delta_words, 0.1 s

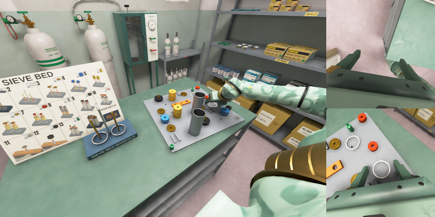R 298 426 565, -3 80 60, 100 -1 6, 72. L -514 224 -53, 0 100 0, 83 0 56, 110. Base. Head -34 40. Camera 456, 0 65 76, 100 0 0

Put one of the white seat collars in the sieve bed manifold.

R down 5 near 1 tipaway 0 L right 0 B500500500 E501500
